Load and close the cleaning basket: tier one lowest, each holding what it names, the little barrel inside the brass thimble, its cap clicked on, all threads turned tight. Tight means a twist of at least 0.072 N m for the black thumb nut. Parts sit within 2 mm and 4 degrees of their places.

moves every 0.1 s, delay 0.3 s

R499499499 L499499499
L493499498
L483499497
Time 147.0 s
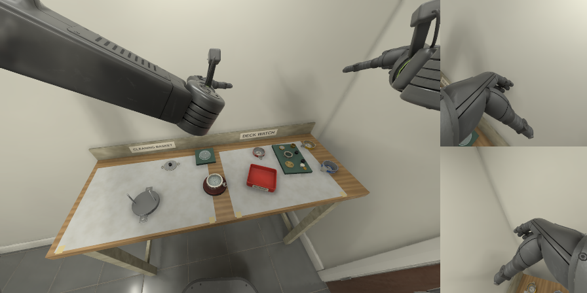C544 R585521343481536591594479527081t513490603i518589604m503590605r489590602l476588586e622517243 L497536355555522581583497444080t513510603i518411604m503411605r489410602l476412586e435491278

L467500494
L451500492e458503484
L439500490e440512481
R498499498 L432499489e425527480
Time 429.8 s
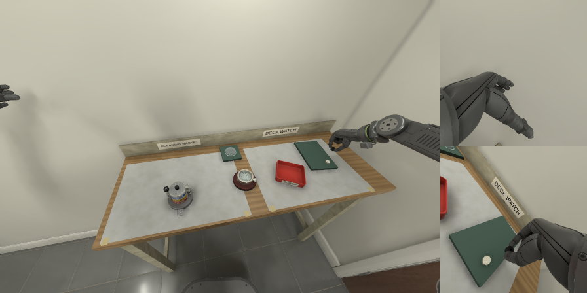C544 R621604362504600508460494592005t513527604i513551606m505537557r491534551l482534546e625548266 L373536337555522581583497444080t513510603i518411604m503410605r489410602l476412586e374565224

R434490478520493495500t501509498i501491497m500500499
R433496477519492497500m500500498r500501498l500501498
R433499477517491499500
R433500477515491501500
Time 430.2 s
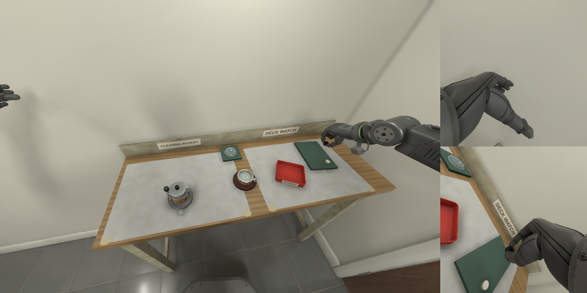C544 R603594357513595529454480586005t513526604i513551606m505537557r491535551l482534546e629549254 L373536337555522581583497444080t513510603i518411604m503410605r489410602l476412586e374564224

R434500478511491502500r500500499
R434500479506491504500
R435500480502490505500e493493525
R436500480500490506500e492491529
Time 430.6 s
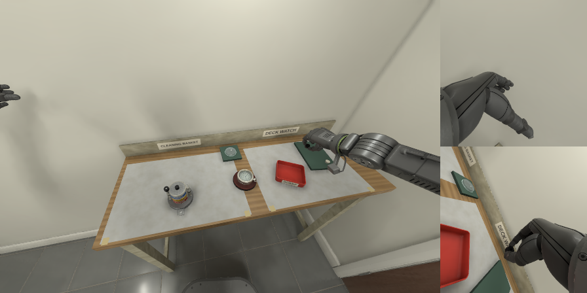C544 R581593350513586549445465576005t513527605i513551606m505537555r491535549l482535544e630551250 L373536337555522581583497444080t513510603i518411604m503410605r489410602l476412586e374564224

R436500479499490506500e490490534
R436500479499491506500e487493538
R436500479498491506500e482492543
R436500480496490506500
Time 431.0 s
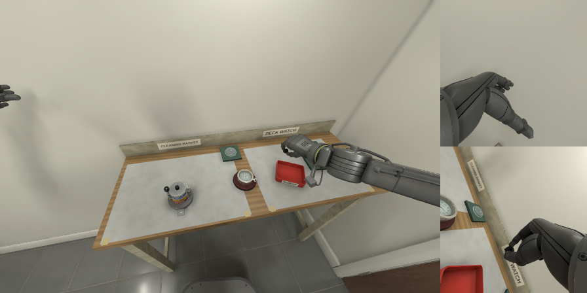C544 R559593344503584554440458568005t513527605i513551606m505537555r491535548l482535544e628550257 L373536337555522581583497444080t513510603i518411604m503410605r489410602l476412586e374564224

R436499481492490505500
R436499481488491503500
R435500481484491501500e457479554
R435500482482492499500e450474553
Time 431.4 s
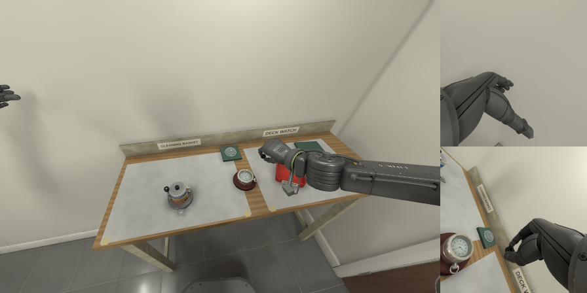C544 R537593337492585552436456563005t513527605i513551606m505537555r491535548l482535544e623547271 L373536337555522581583497445080t513510603i518411604m503410605r489410602l476412586e374564224

R435502482481492497500e443471550
R435504482481493495500e437472546
R435506481482493493500e430474541
R435509481483494492500e426479536
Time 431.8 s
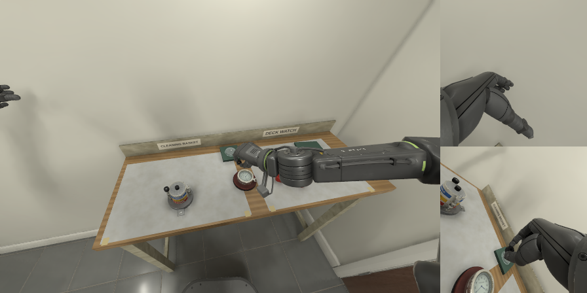C544 R515593331486592537430464562005t513527605i513551606m505537555r491535548l482535544e610541288 L373536337555522581583497445080t513510603i518411604m503410605r489410602l476412586e374564224

R438512482484494492500e426486529
R442515483487495492500e429494523
R452516486490496493500e441499516
R465513489494498495500e455503510
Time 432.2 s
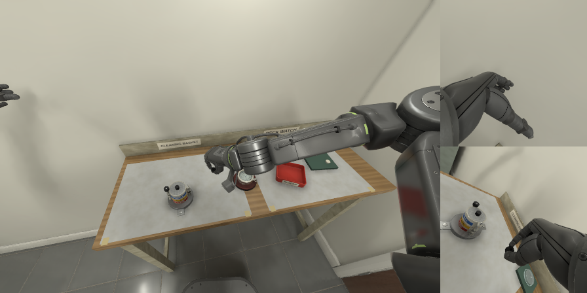C544 R493595324491598515423483562005t513527605i513551606m505537555r491535548l482535544e588532303 L373536337555522581583497445080t513510603i518411604m503410605r489410602l476412586e374564224

R479509493497499498500e472503505
Re486502502
R498501498t502506498i501494498
Rt502506499m500500501r500500501l500499501
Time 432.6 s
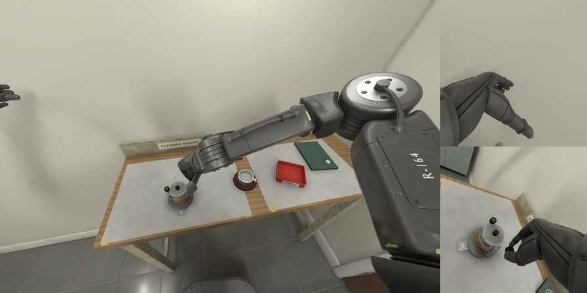C544 R476601319500600501420499559005t513527605i513551606m505537555r491535548l482535544e567531309 L373536337555522581583497445080t513510603i518411604m503410605r489410602l476412586e375565224

hold
Rm500500502r500500502
Rt500507498i501495499l501500501
hold
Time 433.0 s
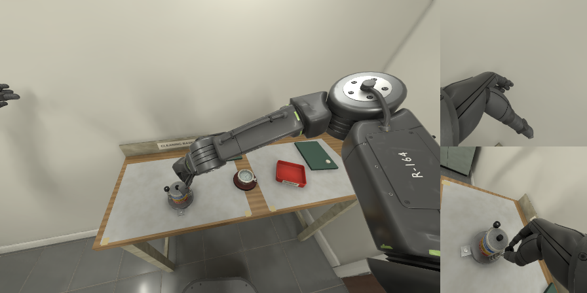C544 R474602318500600500419500559005t514526605i513551606m505537555r491535549l482535544e563531310 L373536337555522581583497444080t513510603i518411604m503410605r489410602l476412586e374564224

hold
hold
Rt500505499i501492498r500499500
R502500499
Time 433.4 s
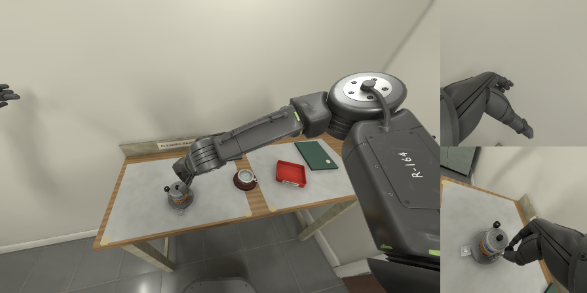C544 R474602318500600500419500559005t514527605i513552606m505537557r491535550l482534545e564531310 L373536337555522581583497444080t513510603i518411604m503410605r489410602l476412586e374564224

hold
hold
hold
Ri500494498
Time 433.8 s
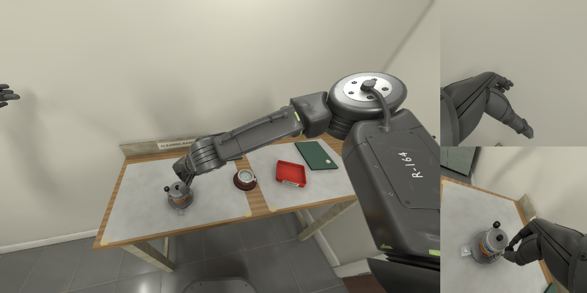C544 R474602318500600500419500559005t514527605i513551606m505537557r492535551l482534546e564531310 L373536337555522581583497444080t513510603i518411604m503410605r489410602l476412586e374564224

R501501499499499500500
R501503498
R501505498
R501505498
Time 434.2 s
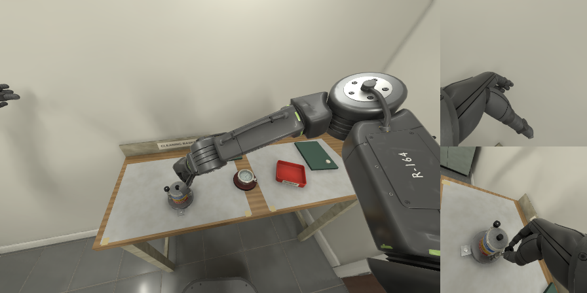C544 R474602318500600500419500559005t514526605i513551606m505537557r492534551l482534546e564531310 L373536337555522581583497444080t513510603i518411604m503410605r489410602l476412586e374564224

R501505498
R501505499
R501505499
R501506499
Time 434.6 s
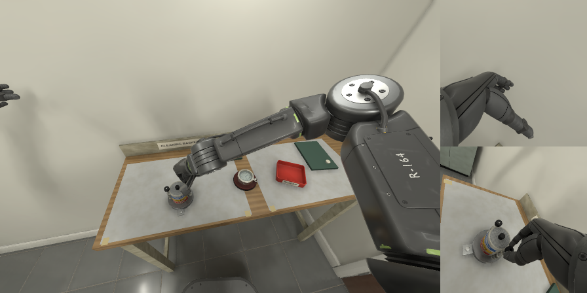C544 R474604318500600499419500559005t514526605i513551606m505537557r492534551l482534546e564532310 L373536337555522581583497444080t513510603i518411604m503410605r489410602l476412586e374564224

R501506499
R501505499
R501503499
hold
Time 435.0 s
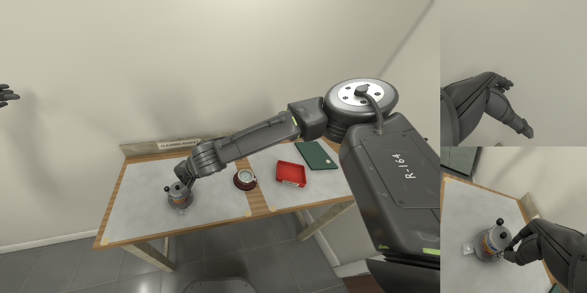C544 R474606318500600499419500559005t514526605i513551606m505537557r492534551l482534546e564533310 L373536337555522581583497444080t513510603i518411604m503410605r489410602l476412586e374564224

R501499499
hold
hold
hold
hold
